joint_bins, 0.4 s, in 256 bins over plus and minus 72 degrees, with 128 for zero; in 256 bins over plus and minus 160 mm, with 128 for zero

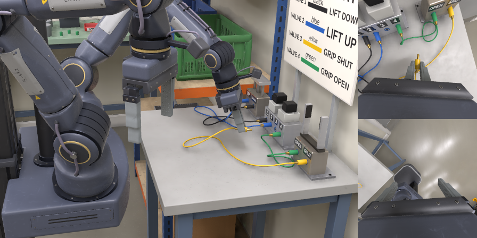R joints 18 -26 -10 97 -22 98 4, 182 -431 330, 0 0 -100, -60 -80 0, 110. L joints -13 41 16 98 -47 39 33, 519 11 85, 31 -15 -94, -41 -91 1, 13. Torso joints 537. Base. Camera 66 -1150 663, 20 89 -41, 98 -22 1

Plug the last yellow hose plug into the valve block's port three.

128 128 128 128 128 128 128 255 128 140 115 105 131 134 147 0 128 128 128 128
